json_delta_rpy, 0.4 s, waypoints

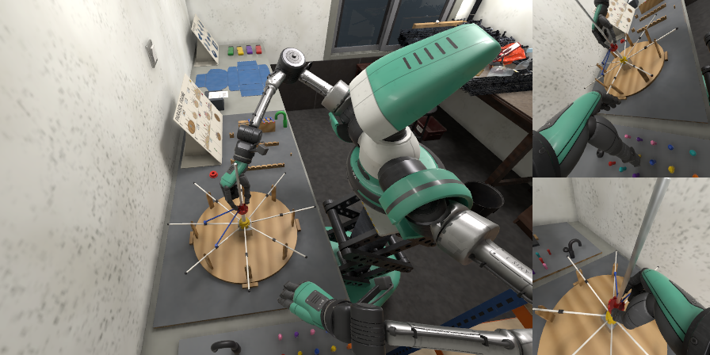R 519 15 184, -18 38 -91, 90 44 0, 14, tips 15 27 124, 15 67 126, 6 44 74, -10 41 66, -21 40 59. L 379 349 177, 0 1 -100, -57 82 1, 96, tips 15 12 123, 21 -106 124, 4 -106 125, -12 -107 122, -28 -104 102. Base. Camera 494 516 826, -8 -68 -73, -99 14 -2

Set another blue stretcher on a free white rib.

{"right": {"position": {"x": 9.4, "y": -21.9, "z": 27.2}, "grip": 0.11, "thumb": {"thumb_x": 0.0, "thumb_y": 3.0, "thumb_z": 0.0}, "index": {"index_x": 0.0, "index_y": -5.0, "index_z": 0.0}, "middle": {"middle_x": -0.1, "middle_y": 0.2, "middle_z": 0.3}, "ring": {"ring_x": 0.0, "ring_y": -0.2, "ring_z": -0.5}, "little": {"little_x": -0.2, "little_y": 0.1, "little_z": -0.2}}, "left": {"position": {"x": -0.1, "y": -0.1, "z": 0.1}, "rotation": {"roll": 0.0, "pitch": -0.4, "yaw": 0.7}}, "base": {"forward": -0.1, "left": -0.4, "turn_left": 0.0}}
